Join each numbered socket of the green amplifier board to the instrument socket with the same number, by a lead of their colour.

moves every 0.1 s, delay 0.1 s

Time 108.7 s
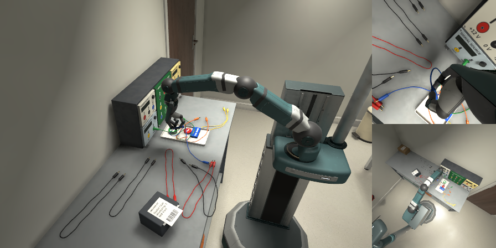C536 R493680494567572486429569513002t518534606i518558608m507545562e562611472

R492491511502468510500
R492490511503468510500
R493490511504468509500
R493491512505468509500
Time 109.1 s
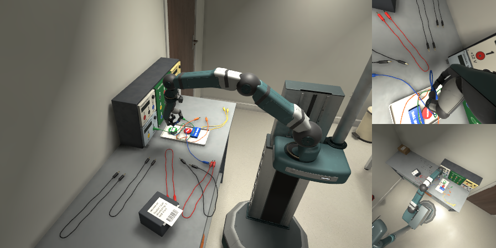C536 R489676500555582519422558477002t518534606i518558608m507545562e565607471

R492492512506468508500t501509496i502492495
R493491512507468508500t500508497i501492496
R493491513509468508500t500504498i501495497
R494492513510469507500
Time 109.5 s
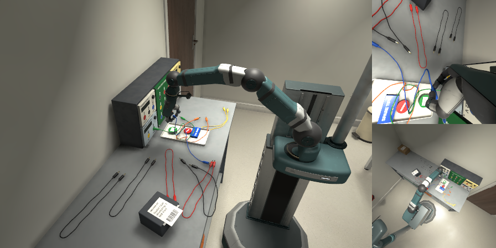C536 R484672507528583548434553447002t518534606i518558608m507545562e569602470

R494492513511469507500
R493492514513469507500
R493493515514470506500
R491494515514471505500
